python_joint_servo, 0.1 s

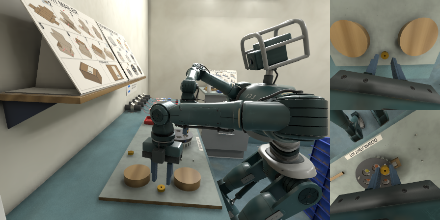R joints 117 4 -106 92 -63 77 -84, 395 56 97, 0 0 -100, 26 97 0, 24. L joints 119 59 -123 91 -76 82 -78, 483 369 56, 0 1 -100, -97 25 0, 35. Torso joints 251. Base. Camera 455 828 392, 5 -97 -25, -100 -6 3
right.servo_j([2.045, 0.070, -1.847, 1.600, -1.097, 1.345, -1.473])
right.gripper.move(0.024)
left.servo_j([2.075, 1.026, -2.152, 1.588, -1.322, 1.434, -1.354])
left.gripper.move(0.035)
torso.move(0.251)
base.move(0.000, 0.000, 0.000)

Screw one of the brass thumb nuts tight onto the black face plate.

right.servo_j([2.041, 0.067, -1.849, 1.598, -1.098, 1.345, -1.473])
right.gripper.move(0.018)
